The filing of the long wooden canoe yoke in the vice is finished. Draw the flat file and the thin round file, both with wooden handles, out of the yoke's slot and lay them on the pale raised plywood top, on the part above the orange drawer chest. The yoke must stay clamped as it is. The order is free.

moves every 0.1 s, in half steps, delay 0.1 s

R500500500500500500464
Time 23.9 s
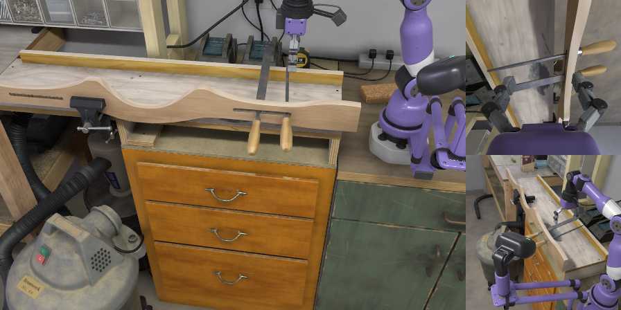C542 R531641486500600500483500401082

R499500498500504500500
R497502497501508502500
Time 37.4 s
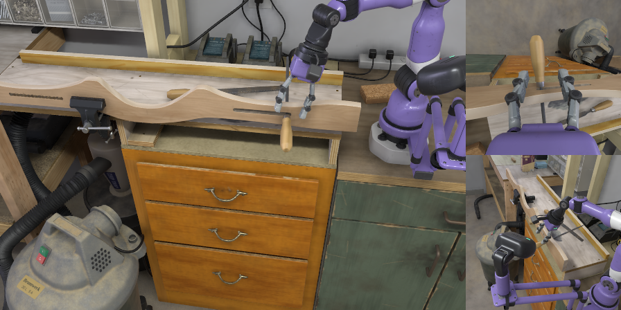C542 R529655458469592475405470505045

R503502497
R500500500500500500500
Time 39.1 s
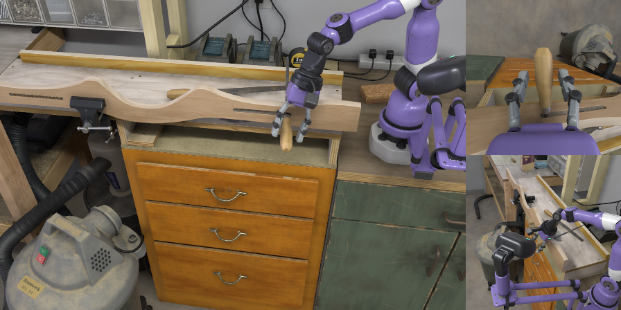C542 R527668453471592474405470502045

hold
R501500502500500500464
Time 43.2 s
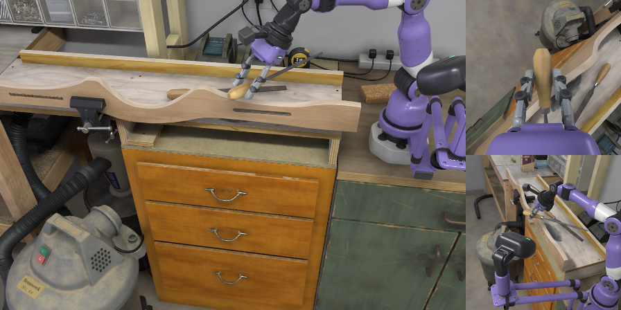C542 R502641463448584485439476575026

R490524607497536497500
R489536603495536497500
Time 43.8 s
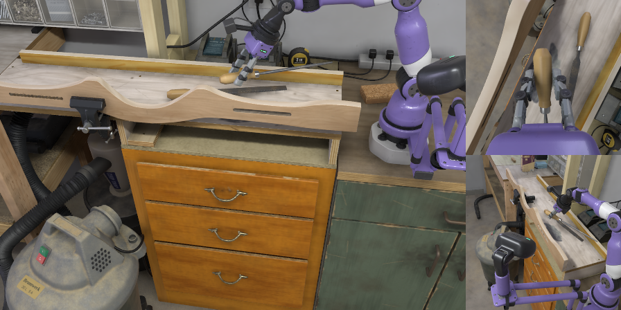C542 R498656494449586498471485594026

R482592543490524495500
R486582529491518497500
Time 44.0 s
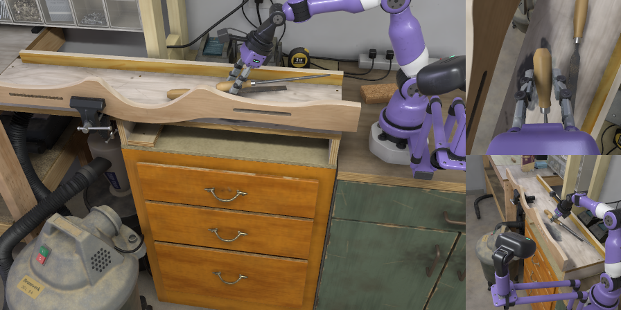C542 R496666500451587500480488597026

R491564517493514498500
R495546510495508497500
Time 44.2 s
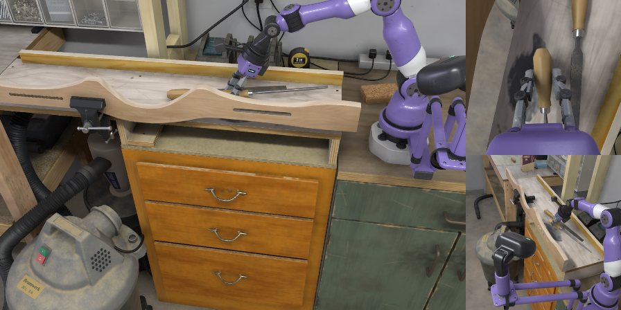C542 R494674503452588500486492599026

R499530504495504497500
R500514500
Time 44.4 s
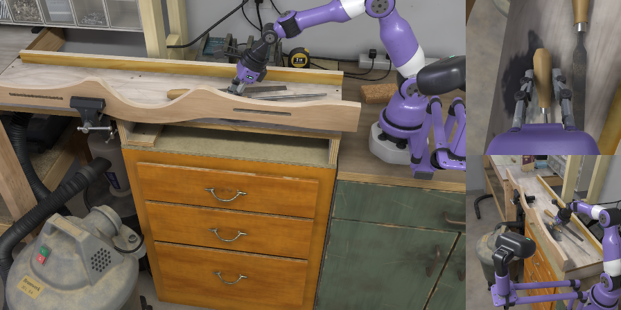C542 R494679503452588500489494599026

hold
hold
R498504501500498500520
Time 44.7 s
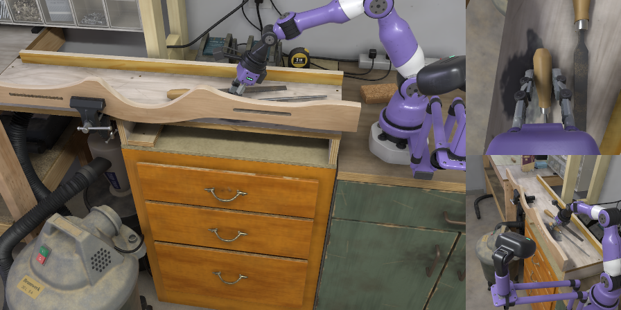C542 R494679504452588499489495599026

hold
R500492500
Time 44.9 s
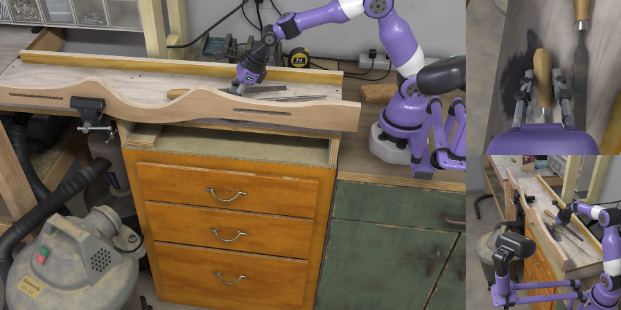C542 R494679504452588499489495599026

R506476498
R514446498
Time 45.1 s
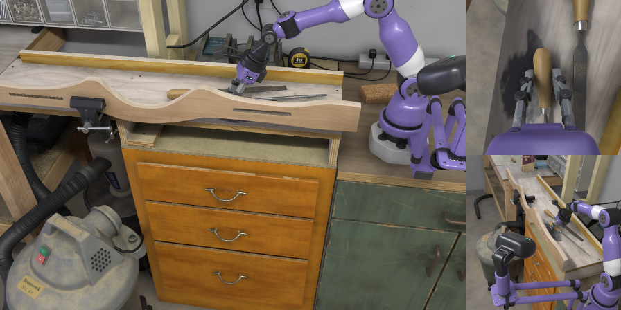C542 R494678504452588499489495599026

R523422499
R531416499
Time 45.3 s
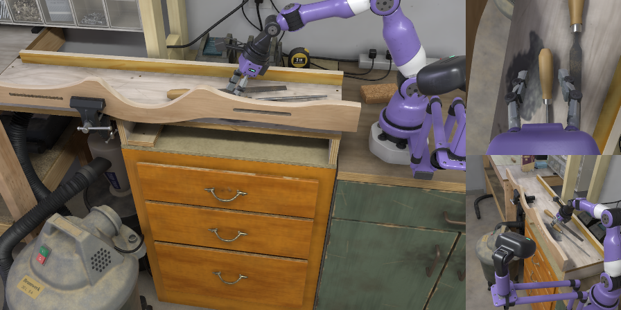C542 R496671503452588499488495599046

R535422498502500499500
R529440498
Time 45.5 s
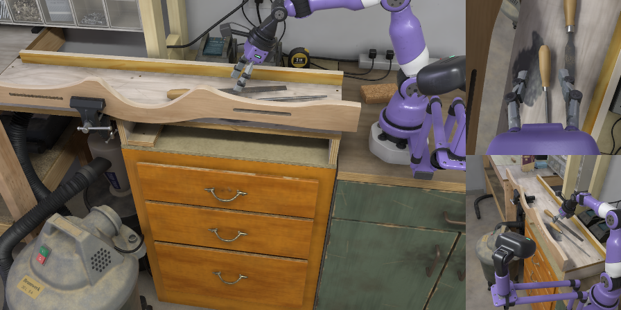C542 R500662503452588499488494599046

R520464498502498499500
R511484501
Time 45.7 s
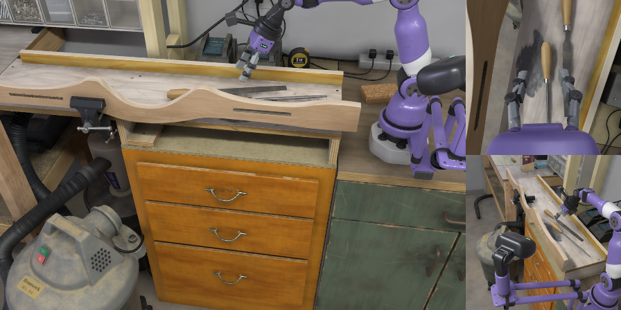C542 R502656503452588500488494599046

hold
hold
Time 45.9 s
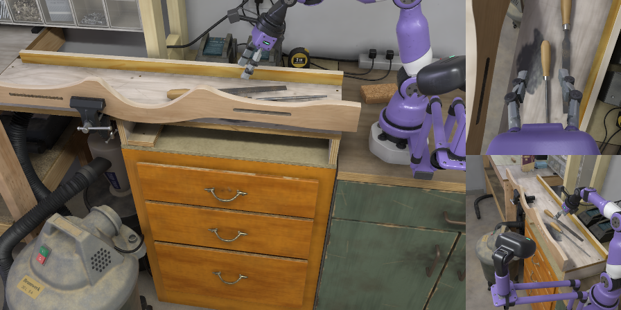C542 R503655503452588500488493599046

hold
hold
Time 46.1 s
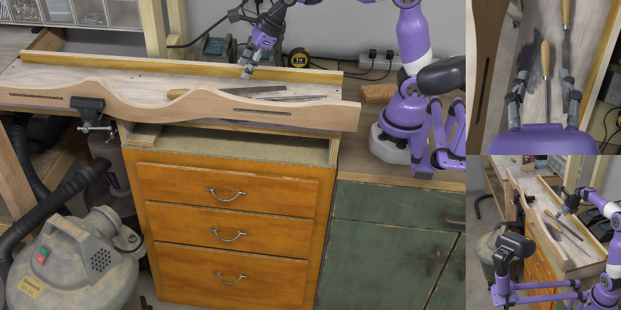C542 R503655503452588500488493599046

hold
hold
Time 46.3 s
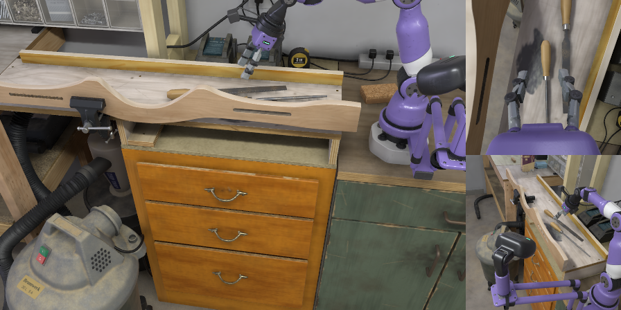C542 R503655503452588500488493599046

hold
hold
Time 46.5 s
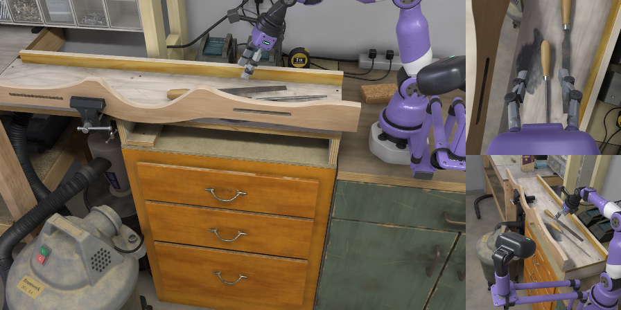C542 R503655503452588500488493599046

hold
hold
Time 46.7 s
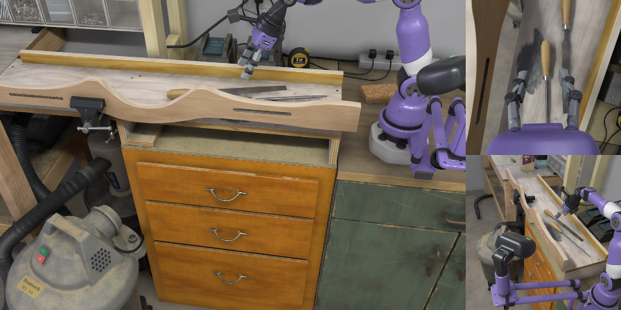C542 R503655503452588500488493599046

done
